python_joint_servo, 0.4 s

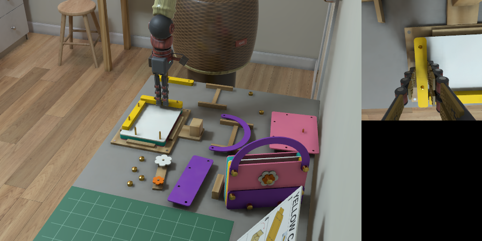R joints 57 33 40 82 1 25 82, 338 -472 69, 0 1 -100, 64 -77 -1, 23. Torso joints 357. Base. Camera 1582 -1210 973, -69 45 -57, 55 84 0
arm.servo_j([0.999, 0.571, 0.693, 1.436, 0.022, 0.444, 1.427])
arm.gripper.move(0.023)
torso.move(0.357)
base.move(0.000, 0.000, 0.000)

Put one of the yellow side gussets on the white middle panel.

arm.servo_j([0.999, 0.580, 0.696, 1.430, 0.022, 0.439, 1.427])
arm.gripper.move(0.022)
